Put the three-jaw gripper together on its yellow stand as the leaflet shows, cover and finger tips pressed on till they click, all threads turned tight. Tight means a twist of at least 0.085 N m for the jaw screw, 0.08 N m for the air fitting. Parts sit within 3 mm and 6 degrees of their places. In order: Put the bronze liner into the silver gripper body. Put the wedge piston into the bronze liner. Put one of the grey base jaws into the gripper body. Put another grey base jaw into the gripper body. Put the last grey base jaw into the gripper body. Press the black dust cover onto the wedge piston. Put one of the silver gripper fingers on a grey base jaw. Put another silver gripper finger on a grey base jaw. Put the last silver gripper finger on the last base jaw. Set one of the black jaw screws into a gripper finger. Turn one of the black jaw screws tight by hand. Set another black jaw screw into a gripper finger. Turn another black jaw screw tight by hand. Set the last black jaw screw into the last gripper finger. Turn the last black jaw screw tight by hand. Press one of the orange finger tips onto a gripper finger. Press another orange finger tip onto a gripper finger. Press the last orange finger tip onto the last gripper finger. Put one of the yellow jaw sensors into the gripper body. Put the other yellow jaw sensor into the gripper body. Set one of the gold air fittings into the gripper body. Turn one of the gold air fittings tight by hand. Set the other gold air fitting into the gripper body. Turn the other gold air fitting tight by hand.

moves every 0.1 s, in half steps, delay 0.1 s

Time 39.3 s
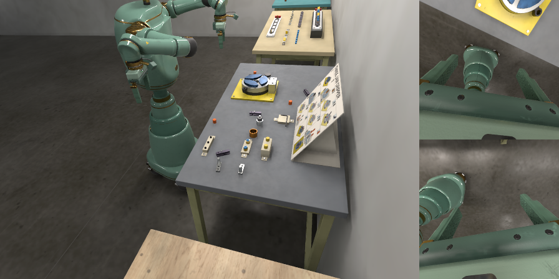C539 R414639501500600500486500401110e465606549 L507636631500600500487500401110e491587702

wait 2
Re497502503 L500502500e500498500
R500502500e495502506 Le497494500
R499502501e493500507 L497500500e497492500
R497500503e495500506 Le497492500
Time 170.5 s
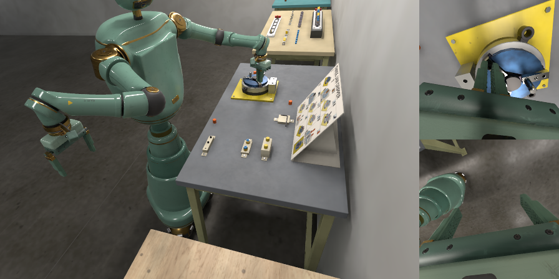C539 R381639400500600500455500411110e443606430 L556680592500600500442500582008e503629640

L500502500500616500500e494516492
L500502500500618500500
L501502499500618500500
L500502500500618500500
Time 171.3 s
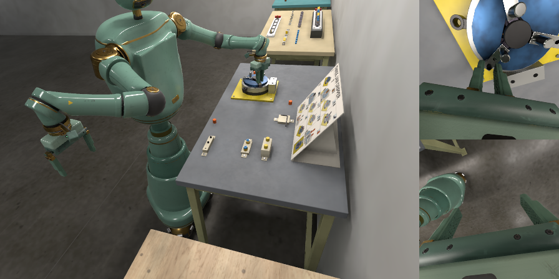C539 R381639400499600500455500411110e443606430 L557681591500600500575500566018e501632638

L499500499500384500500
L500498500500384500500
L499498501501382499500
L499498501501382499500
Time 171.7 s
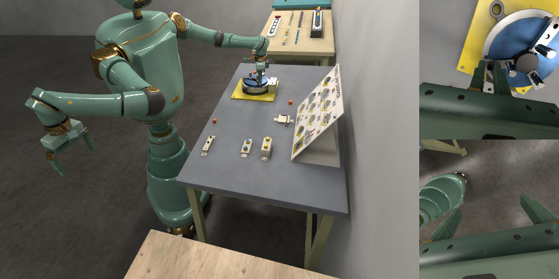C539 R381639400500600500455500411110e443606430 L557681591500600500499500600016e502630639

L499500499500384500500
L500500500500384500500
L499498501500382500500e500496503
L499498501500382500500
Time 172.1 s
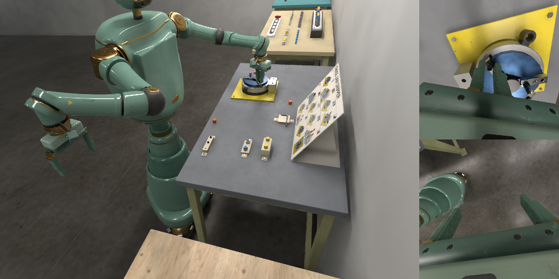C539 R381639400500600500455500411110e443606430 L557681591500600501415500552016e503627640

L499500499500384500500
L500500500500384500500
L499498501500382500500
L499498501500382500500
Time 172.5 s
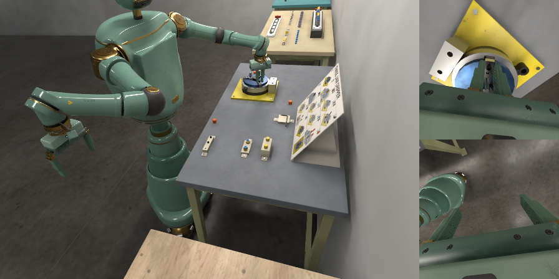C539 R381639400500600500455500411110e443606430 L556681591500600500406500466016e503625641

L500498500500384500500
L500500500500384500500
L500500500500384500500
L499498501500384500500
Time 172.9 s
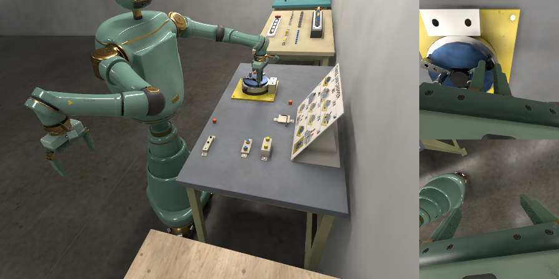C539 R381639400500600500455500411110e443606430 L556681591500600500468500405016e504623642

L499500501500382500500
L500498500500382500500e500500500
L500500500500384500500
L497500500500384500500
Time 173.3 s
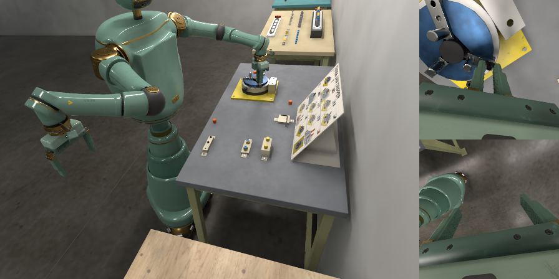C539 R381639400500600500455500411110e443606430 L556680592500600500554500416016e504622642

L499498501500390500500
L500498500500432500500
hold
hold
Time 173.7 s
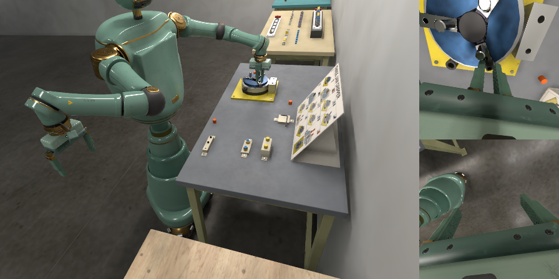C539 R381639400500600500455500411110e443606430 L556681592500600500594500465016e505621642

L499500501500500500500
hold
L499500501500508500484
L499498499500550500500
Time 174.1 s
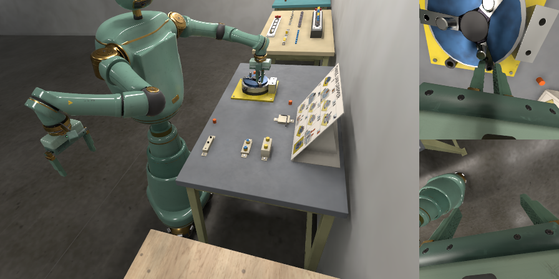C539 R381639400500600500455500411110e443606430 L556681592500600500593500464014e505621642

L499500499500594500500
L499500499500614500500
L499500499500618500500
L500500500499618501500
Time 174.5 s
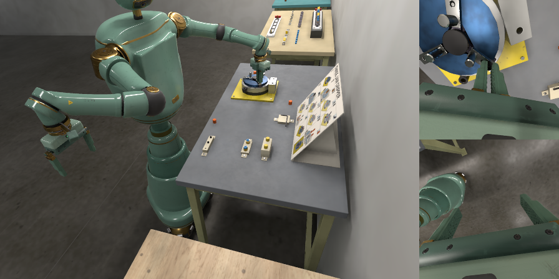C539 R381639400499600500455500411110e443606430 L556681592500600500548500412009e504622642

L499498501499616501500
L497498500500616500500
L497500500500616500500
L497500500499618501500e496514496
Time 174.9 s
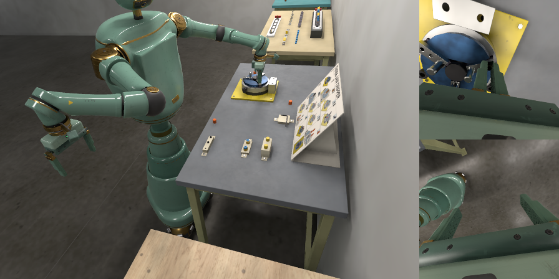C539 R381639400499600500455500411110e443606430 L556681592500600500452500413009e504623641

L499500501499618501500
L499500501500616500500
L499498501500616500500
L499498501500618500500
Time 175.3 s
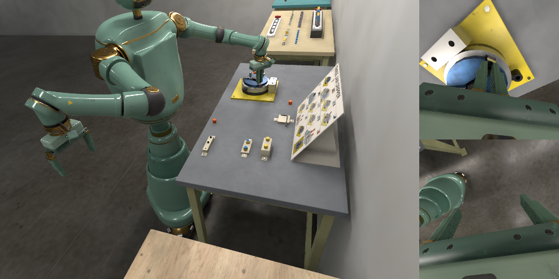C539 R381639400500600500455500411110e443606430 L556681592500600500401500483009e503626641

L499498501500618500500
L499498501500616500500e496514496
L499498499500616500500
L499498499500616500500
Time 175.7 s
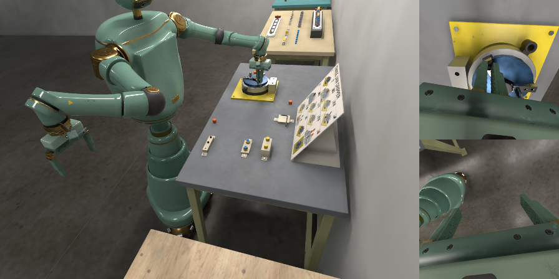C539 R381639400499600500455500411110e443606430 L556681592500600500419500558009e502628640

L500498500500616500500
L499498501500618500500
L499498501500618500500
L500498500500616500500e495514493
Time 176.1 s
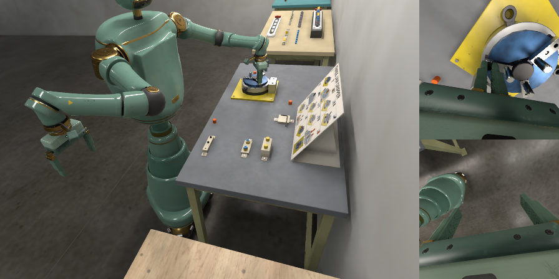C539 R381639400500600500455500411110e443606430 L556681592500600500495500600009e502630640

L500498500500616500500
L500498500500618500500
L499498501500602500510
L497498500500518500508
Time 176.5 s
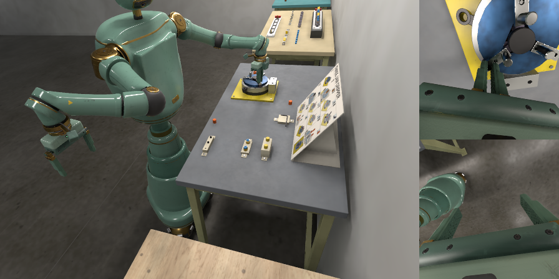C539 R381639400500600500455500411110e443606430 L556681592500600500574500568009e501632638

L499498499500428500500e503498500
L500498500500388500500
L500500500500382500500
L499500501500384500500
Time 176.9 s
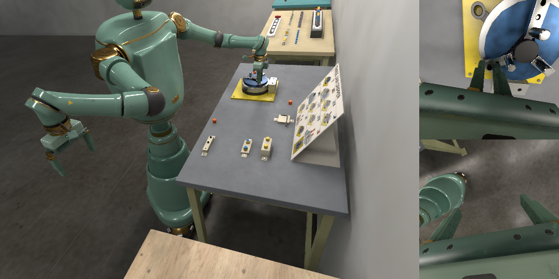C539 R381639400499600500455500411110e443606430 L556681592500600500521500598017e501631639

L499500501500384500500
L500498500500382500500
L500498500500382500500
L499498501501384501500e503494500
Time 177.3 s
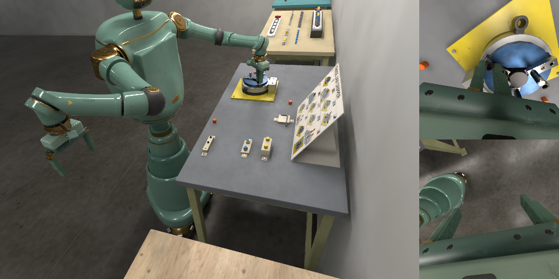C539 R381639400500600500455500411110e443606430 L556681592500600500445500584017e502629640

L499500501500384500500
L500500500500382500500
L500498500500382500500
L500498500500384500500
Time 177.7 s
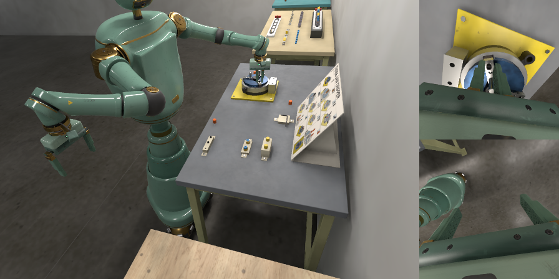C539 R381639400500600500455500411110e443606430 L556681592500600500400500499017e503626641

L499500501500384500500
L499500501500384500500
L499498499500382500500
L500498500500382500500
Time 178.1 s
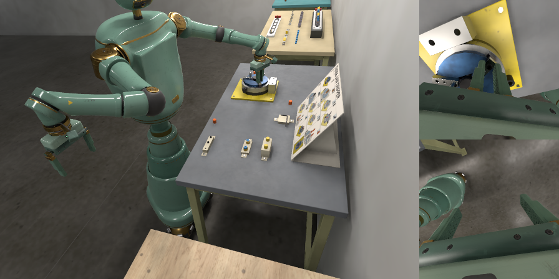C539 R381639400500600500455500411110e443606430 L556681592500600500439500421017e504624642

L500498500500384500500e501496501
L499500501500384500500
L499500501500384500500
L500498500500384500500
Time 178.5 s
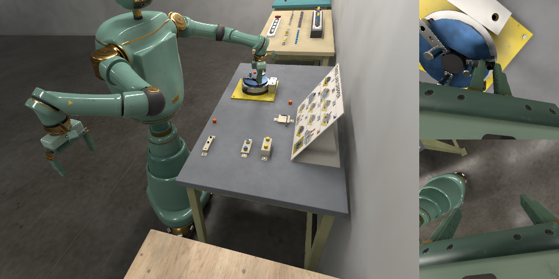C539 R381639400499600500455500411110e443606430 L556681592500600500523500403017e504622642

L500498500500382500500
L500500500500382500500
L499500501500392500500
L499498501500432500500
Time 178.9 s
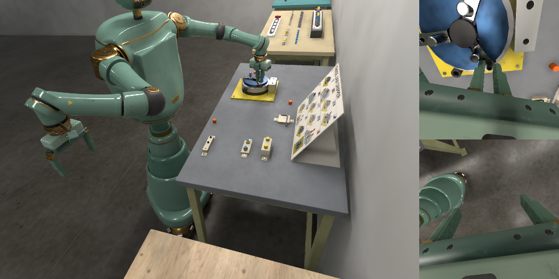C539 R381639400500600500455500411110e443606430 L556681592500600500585500447017e505621642

hold
hold
hold
L500500500499550499484
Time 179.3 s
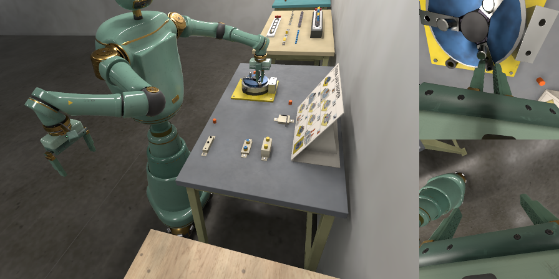C539 R381639400500600500455500411110e443606430 L556681592500600500594500465017e505620642

L500500500499600499500
L497500500500616500500
L497500500500618500500e496514496
L497500500500618500500
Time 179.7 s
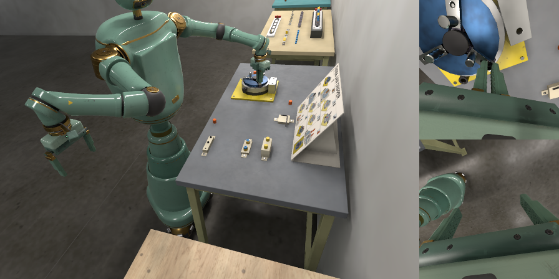C539 R381639400499600500455500411110e443606430 L557681592500600500538500407009e504622642

L497500500500618500500
L497500500501616501500
L499500501501616501500
L499500501499616501500
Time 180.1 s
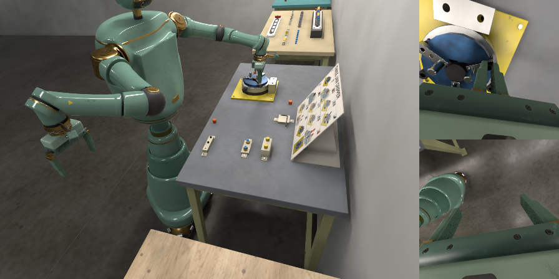C539 R381639400499600500455500411110e443606430 L557681592500600500452500413009e504624641

L499500501499618501500
L499500501500618500500
L499500501500616500500e496514496
L499500501500616500500
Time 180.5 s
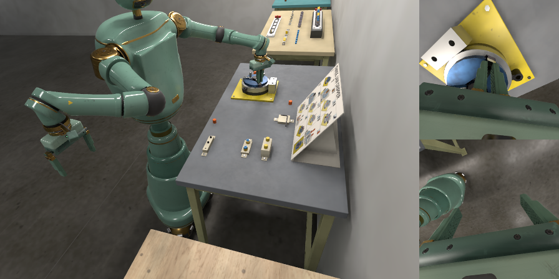C539 R381639400500600500455500411110e443606430 L556681592500600500404500473009e503625641

L499498501500618500500
L500498500500618500500
L500498500500616500500
L500498500500616500500
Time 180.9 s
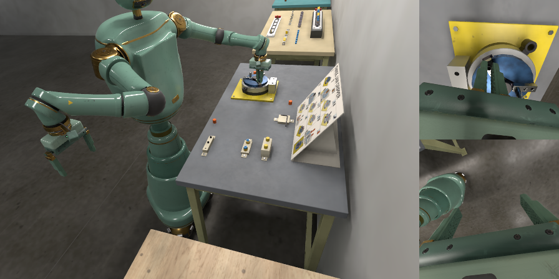C539 R381639400500600500455500411110e443606430 L556681592500600500425499567009e502628640

L500498500499618499500e496516496
L500498500499618499500
L500498500500616500500
L500498500500616500500
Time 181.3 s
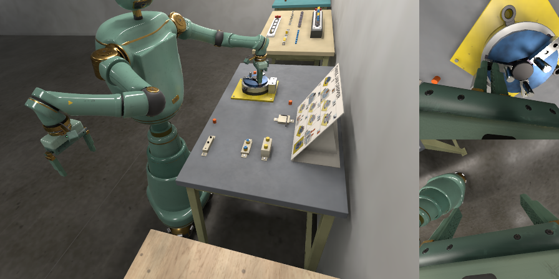C539 R381639400500600500455500411110e443606430 L556681592500600500506500600009e502630639

L500498500500618500500
L500498500500618500500
L499498501500600500510e494514495
L499498501500516500507
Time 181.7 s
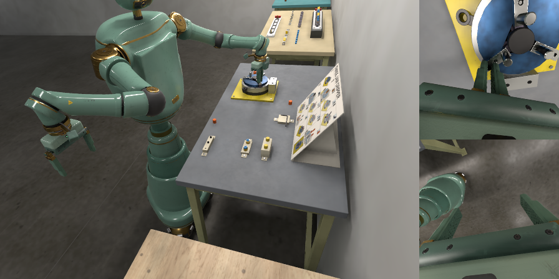C539 R381639400499600500455500411110e443606430 L556681592500600500579500562011e501633638

L500498500500428500500
L500500500500390500500
L500500500501384499500
L499500501501382499500
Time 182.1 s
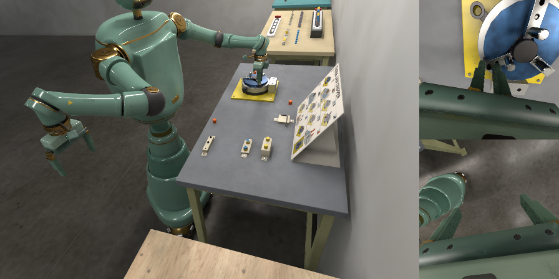C539 R381639400500600500455500411110e443606430 L556681592500600500532500595016e501631639

L497498500500382500500
L497498500500382500500e501494501
L500500500500384500500
L500500500500384500500
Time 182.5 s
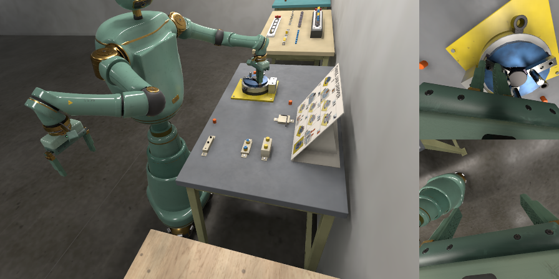C539 R381639400500600500455500411110e443606430 L556681592500600500437500577016e502629640

L500498500500384500500
L500498500500384500500
L499500501500382500500
L499500501500382500500
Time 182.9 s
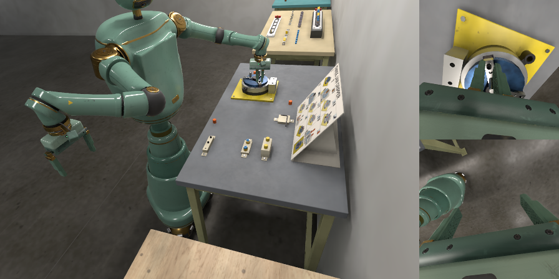C539 R381639400500600500455500411110e443606430 L556681592500600500400500499016e503626641

L500498500500384500500
L499498499500384500500
L499500499500382500500e501498501
L500500500500382500500
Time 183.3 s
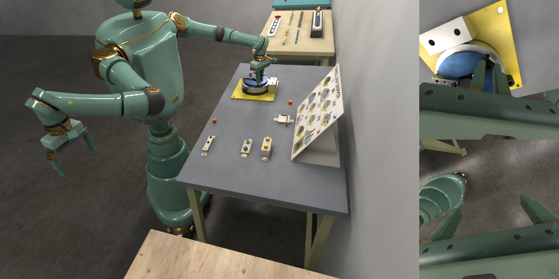C539 R381639400500600500455500411110e443606430 L556681592500600500439500421016e503624642

L499500501500384500500
L500498503500384500500
L500498500500384500500
L499498499500384500500
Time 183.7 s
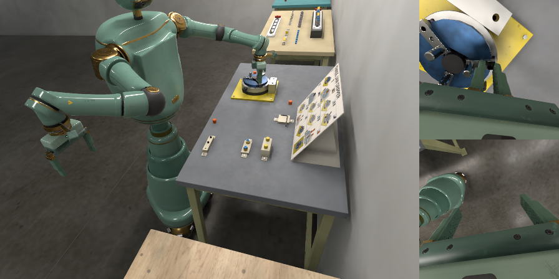C539 R381639400500600500455500411110e443606430 L556681592500600500523500403016e504622642

L500498500500382500500
L500500500500382500500
L500500500500392500500
L499498501500432500500
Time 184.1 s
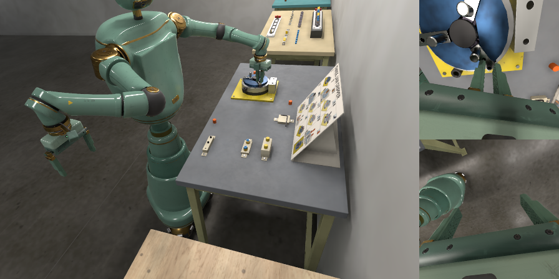C539 R381639400500600500455500411110e443606430 L556681592500600500589500455016e505620642

hold
hold
hold
L500500500499550499485
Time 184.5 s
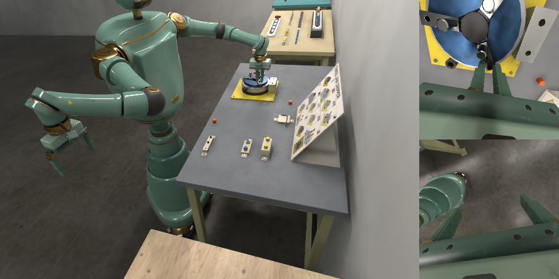C539 R381639400500600500455500411110e443606430 L556680592500600500594500465016e505620643

L500500500499600499500
L500500500500616500500
L497500500501616501500e497514494
L499500501500618500500
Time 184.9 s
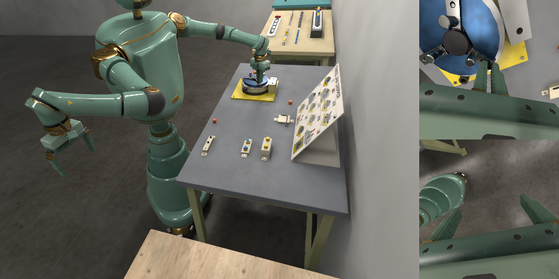C539 R381639400500600500455500411110e443606430 L556681592500600500548500412009e504621642

L500500500500618500500
L500500500500616500500
L500500500500616500500
L499500501500618500500
